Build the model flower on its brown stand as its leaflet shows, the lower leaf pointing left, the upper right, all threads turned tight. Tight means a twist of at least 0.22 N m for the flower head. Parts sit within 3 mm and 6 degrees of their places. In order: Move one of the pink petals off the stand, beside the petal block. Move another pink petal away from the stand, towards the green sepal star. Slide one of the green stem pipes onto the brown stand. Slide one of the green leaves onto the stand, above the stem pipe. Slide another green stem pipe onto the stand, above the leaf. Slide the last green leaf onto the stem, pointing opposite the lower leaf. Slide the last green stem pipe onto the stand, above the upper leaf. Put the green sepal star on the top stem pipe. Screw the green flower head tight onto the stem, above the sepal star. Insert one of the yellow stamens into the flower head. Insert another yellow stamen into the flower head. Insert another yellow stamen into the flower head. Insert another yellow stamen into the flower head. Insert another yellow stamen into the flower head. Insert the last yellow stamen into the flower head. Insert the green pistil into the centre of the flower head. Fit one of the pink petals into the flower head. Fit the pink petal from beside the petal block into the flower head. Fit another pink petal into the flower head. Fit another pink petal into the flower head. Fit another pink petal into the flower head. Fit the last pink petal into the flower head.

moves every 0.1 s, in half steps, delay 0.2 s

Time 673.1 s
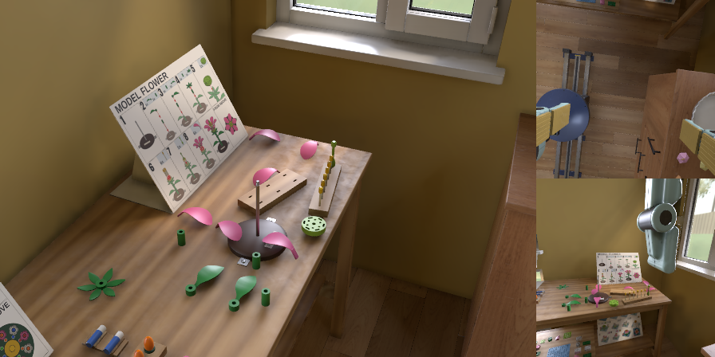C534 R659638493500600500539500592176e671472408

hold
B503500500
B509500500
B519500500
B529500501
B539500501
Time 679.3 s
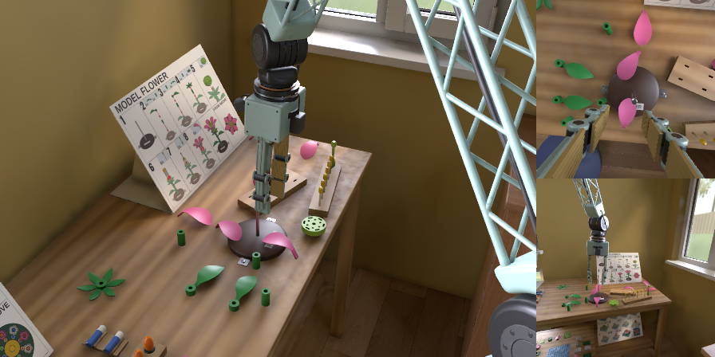C534 R504700525496600496544505589060e540519469

R500544500e500544500
R500544500e500544500
R500540500e500542498
R500534500e503538495
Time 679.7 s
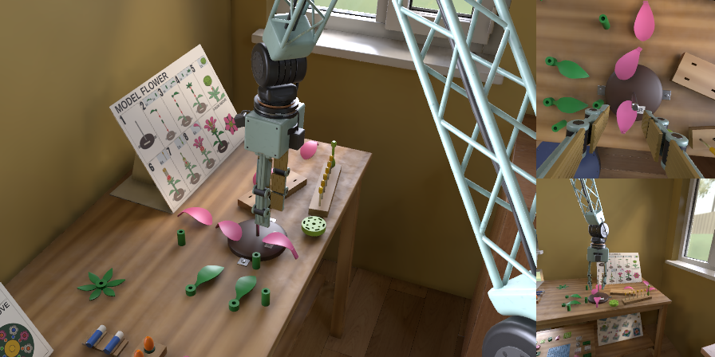C534 R504710525496600496544505589060e540530469

R500524500e504530493
hold
hold
hold
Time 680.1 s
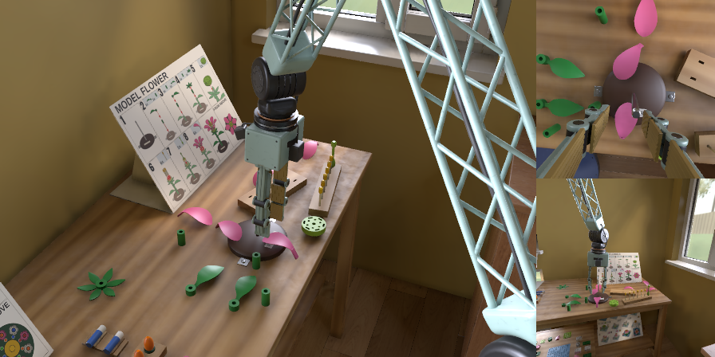C534 R504716525496600496544505589060e541536468

hold
hold
R504512499508506502500
R504526499515510505500
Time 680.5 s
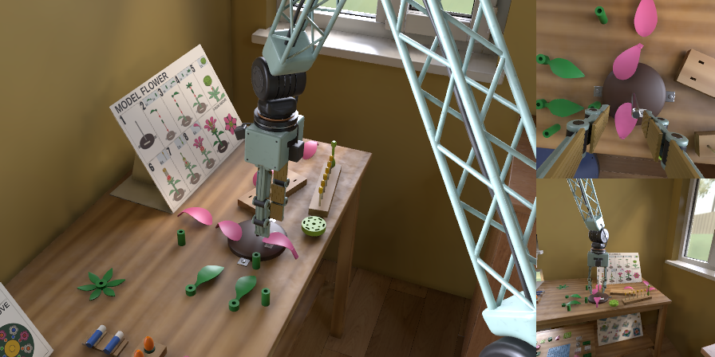C534 R504715525496600496544505589060e541536468

R502538498513508505500
R500540500
R498532502
R500516500
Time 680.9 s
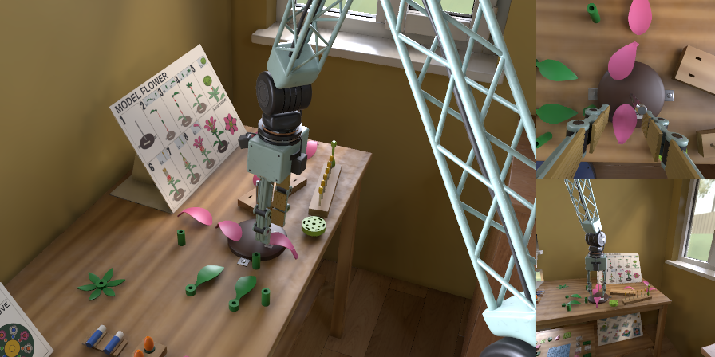C534 R504722525494600503549500587060e539537469

R500506500
hold
R500500500500500500478
R500500500
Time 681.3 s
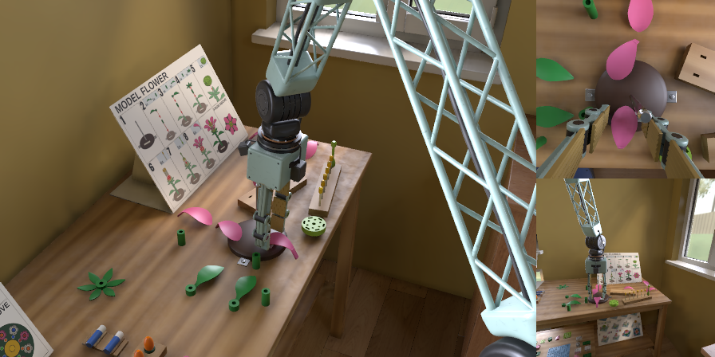C534 R504724525494600503549500587060e539538470

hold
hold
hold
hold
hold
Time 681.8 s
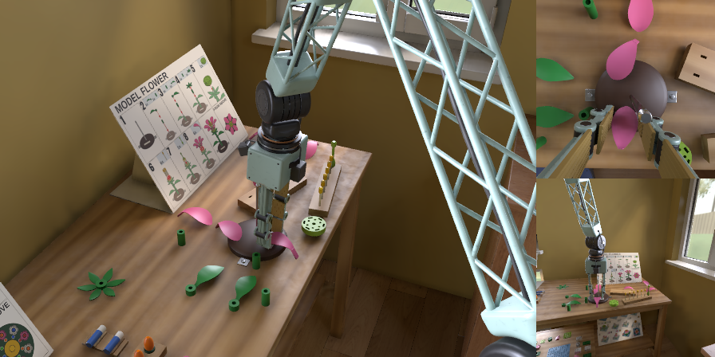C534 R504724525494600503549500587044e539538470

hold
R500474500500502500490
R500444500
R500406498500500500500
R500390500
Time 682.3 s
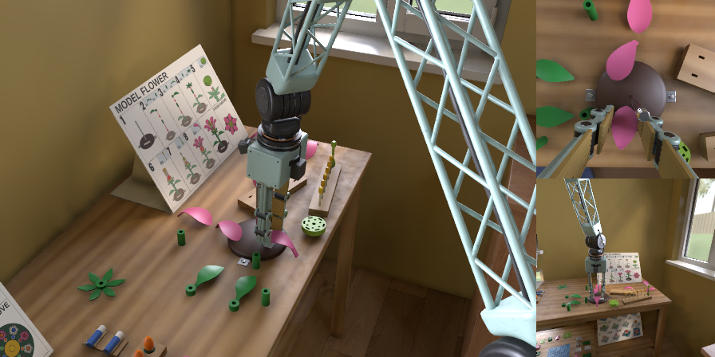C534 R504719525494600504550500587044e540535467

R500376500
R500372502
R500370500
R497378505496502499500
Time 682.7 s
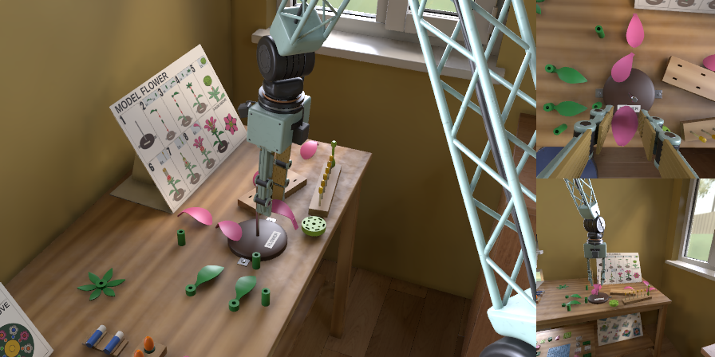C534 R504695525494600504549499587045e549523452

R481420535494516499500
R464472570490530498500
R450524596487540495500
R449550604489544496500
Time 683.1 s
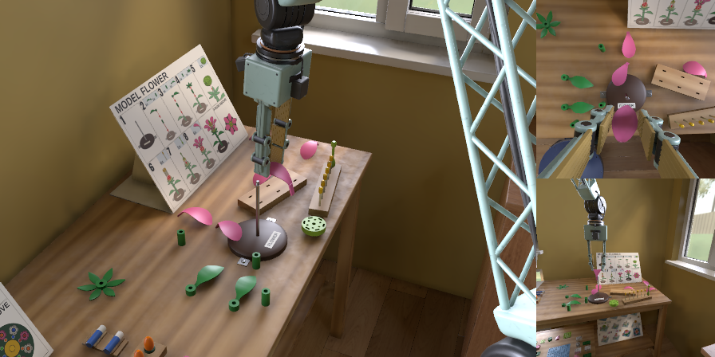C534 R501677532494600502558502581044e551520449

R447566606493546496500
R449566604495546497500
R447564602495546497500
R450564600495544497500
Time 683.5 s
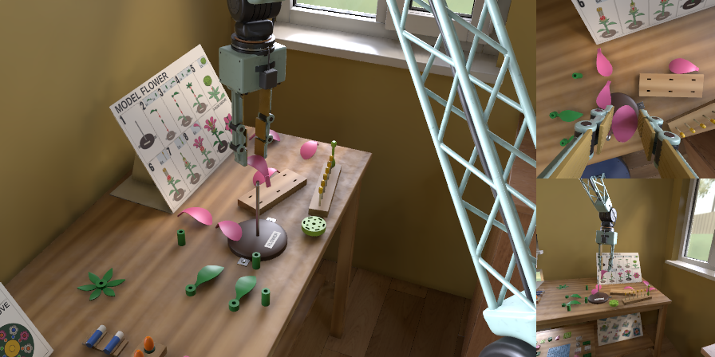C534 R492686550498600494578505562044e542534466

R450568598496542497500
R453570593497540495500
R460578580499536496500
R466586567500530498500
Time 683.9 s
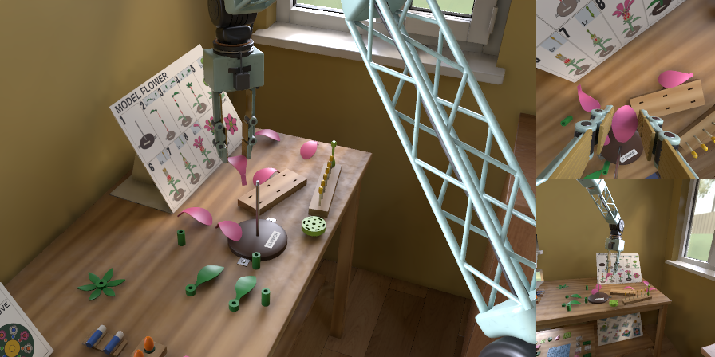C534 R481700572501599487595504532044e530562491

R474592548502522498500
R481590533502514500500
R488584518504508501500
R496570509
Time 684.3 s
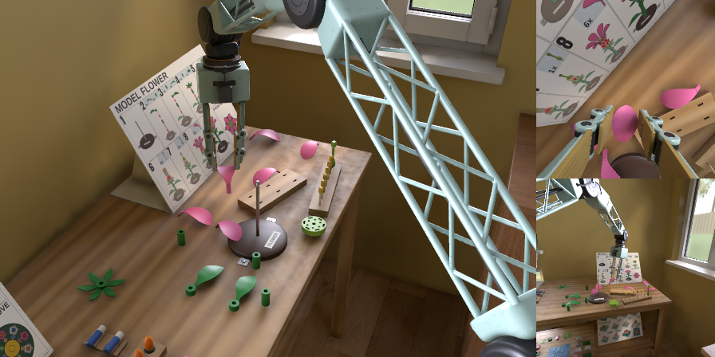C534 R475715582501599484599501516044e525578500

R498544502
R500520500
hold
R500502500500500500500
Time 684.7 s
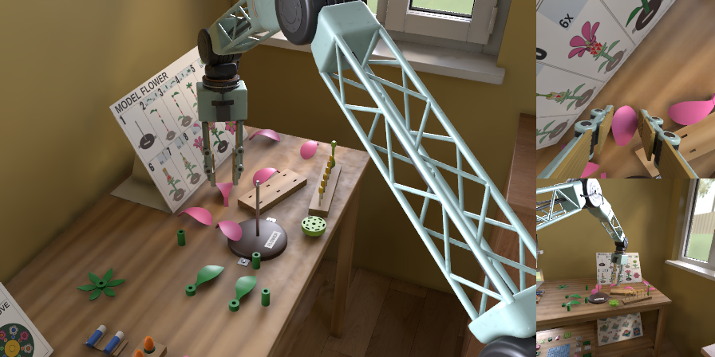C534 R474727584501599486599501514044e523587504

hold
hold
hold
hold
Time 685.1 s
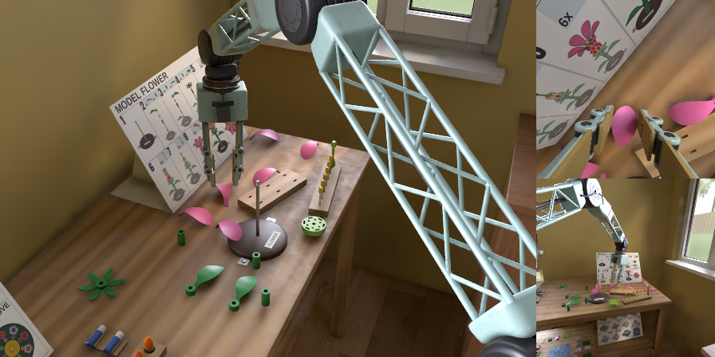C534 R474727584501599485599501514044e523587504

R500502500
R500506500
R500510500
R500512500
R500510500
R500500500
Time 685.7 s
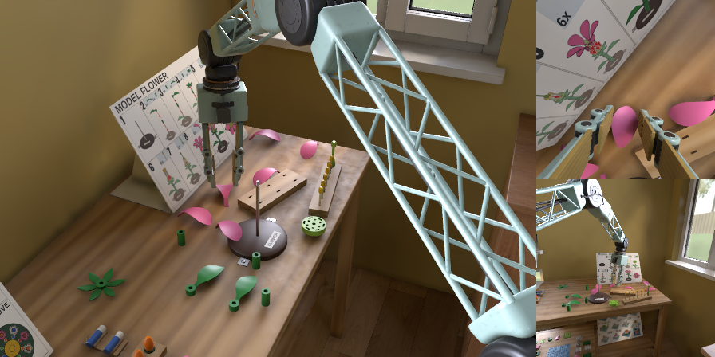C534 R475728584501599485599501514044e523588505

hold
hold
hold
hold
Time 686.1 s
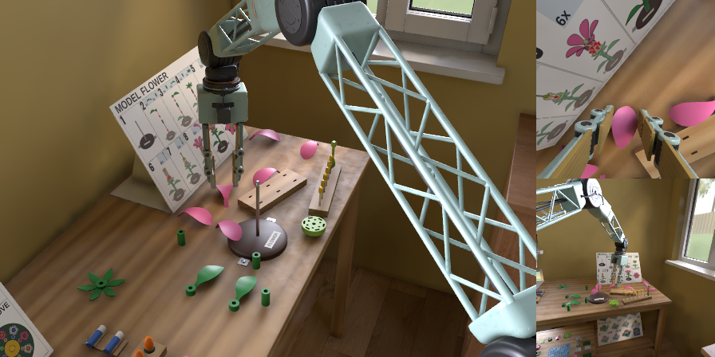C534 R475728584501599485599501514044e523587505

hold
R500500500500500500516
hold
hold
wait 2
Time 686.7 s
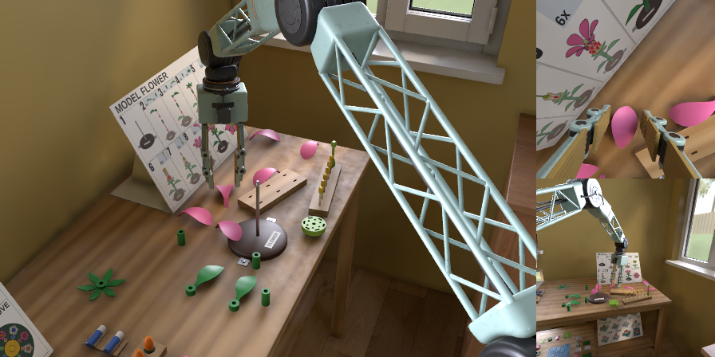C534 R475728584501599485599501514060e523587505

hold
R500476498
R502454488500496500500
R507446453500486500500
R513460413500474500500
R517470385498468500500
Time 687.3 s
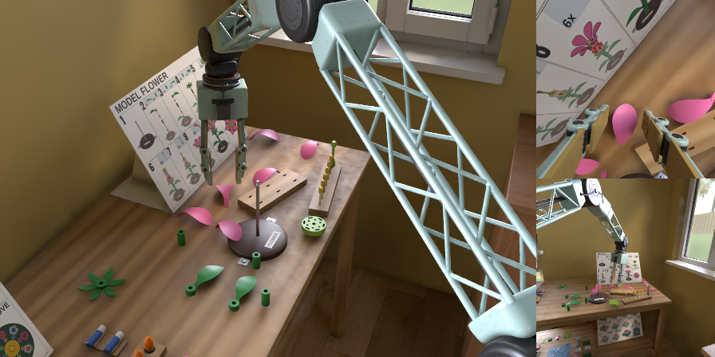C534 R475722582501599486599502516060e524580501

R518472379498466498500
R517478375495466497500
R517476375495466497500
R517478381493468496500
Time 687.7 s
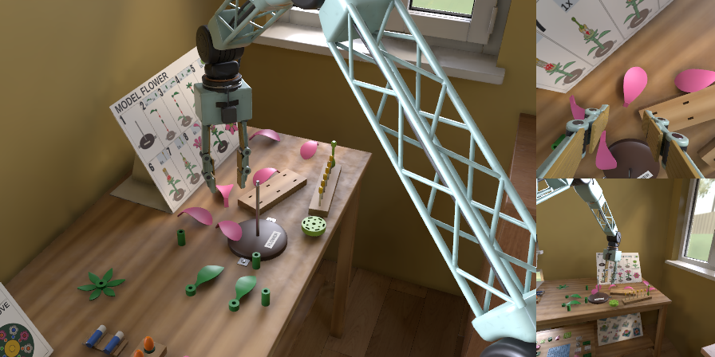C534 R478716559503599487593502538060e524561486

R516482389493470496500
R514504419493478496500
R510524451495488497500
R506528481
